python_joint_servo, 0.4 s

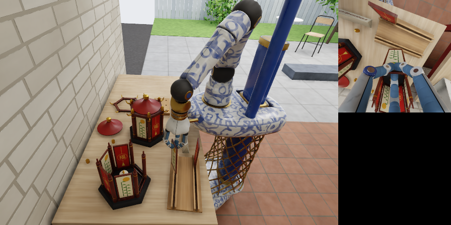R joints -80 29 -40 113 24 46 -42, 346 302 205, 1 -1 -100, 38 93 0, 2, tips 0 -8 146, 6 2 146, -12 6 146. Torso joints 593. Base. Camera 485 822 765, -16 -79 -60, -99 17 4
arm.servo_j([-1.390, 0.504, -0.698, 1.980, 0.426, 0.805, -0.731])
arm.gripper.move(0.002)
arm.move_thumb(0.000, -0.008, 0.146)
arm.move_index(0.006, 0.002, 0.146)
arm.move_middle(-0.012, 0.006, 0.146)
torso.move(0.593)
base.move(0.000, 0.000, 0.000)

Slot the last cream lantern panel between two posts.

arm.servo_j([-1.125, 0.573, -0.595, 1.833, 0.387, 0.843, -1.141])
arm.gripper.move(0.000)
arm.move_thumb(0.000, 0.000, 0.141)
arm.move_index(-0.006, -0.003, 0.138)
arm.move_middle(0.002, -0.001, 0.139)
